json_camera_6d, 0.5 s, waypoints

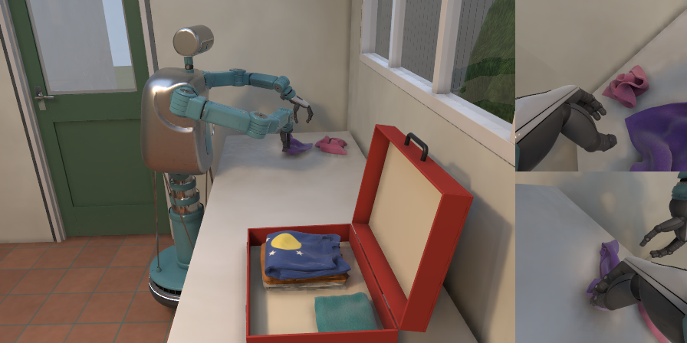R 140 -117 2117, 4 92 38, 21 -38 90, 0, tips 15 38 126, 23 50 125, 5 51 126. L 236 -269 2245, 5 92 38, -100 5 0, 41, tips 15 -19 125, 21 -75 125, 4 -75 126. Base. Camera 749, -5 -92 -38
{"right": {"position": [0.140, -0.117, 2.117], "rotation": [-0.977, -0.038, 0.208, 0.207, -0.379, 0.902], "gripper": 0.000, "thumb": [0.015, 0.038, 0.126], "index": [0.023, 0.050, 0.125], "middle": [0.005, 0.051, 0.126]}, "left": {"position": [0.236, -0.269, 2.245], "rotation": [0.022, 0.377, -0.926, -0.999, 0.051, -0.003], "gripper": 0.041, "thumb": [0.015, -0.019, 0.125], "index": [0.021, -0.075, 0.125], "middle": [0.004, -0.075, 0.126]}, "base": [0.000, 0.000, 0.000]}

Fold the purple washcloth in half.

{"right": {"position": [0.130, -0.117, 2.092], "rotation": [-0.955, -0.069, 0.287, 0.292, -0.376, 0.880], "gripper": 0.000, "thumb": [0.018, 0.067, 0.114], "index": [0.019, 0.033, 0.118], "middle": [0.005, 0.043, 0.121]}, "left": {"position": [0.249, -0.229, 2.247], "rotation": [0.103, 0.377, -0.921, -0.993, 0.085, -0.076], "gripper": 0.041, "thumb": [0.015, -0.019, 0.125], "index": [0.021, -0.075, 0.125], "middle": [0.004, -0.075, 0.125]}, "base": [0.000, 0.000, 0.000]}
